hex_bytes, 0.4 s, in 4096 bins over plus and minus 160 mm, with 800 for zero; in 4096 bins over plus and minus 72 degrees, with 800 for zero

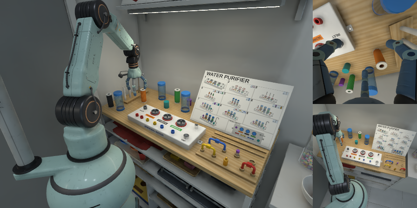R -155 452 1038, 0 100 1, 3 -1 100, 107, tips 0 -64 147, 52 30 147, -52 30 147. Base. Camera 591, -3 48 88, 100 5 0

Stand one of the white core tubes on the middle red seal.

B83B3C7297F78038D77708008808007657A87FF8957A97FE800800800
